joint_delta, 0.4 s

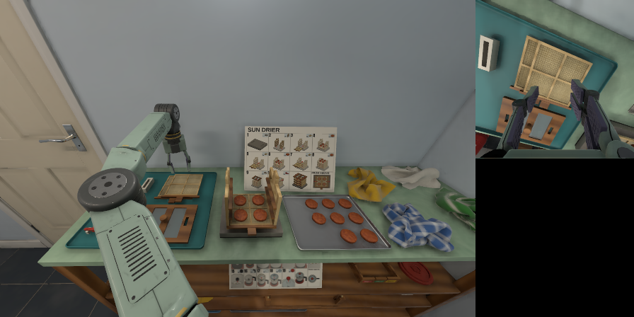R joints -49 103 88 53 79 101 -25, 827 244 115, -4 -1 -100, 34 -94 0, 57. Torso joints 612. Base. Camera 245 -2 542, 84 -2 -55, -2 -100 0

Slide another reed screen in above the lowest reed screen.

R532473510462528464683500 B500500500
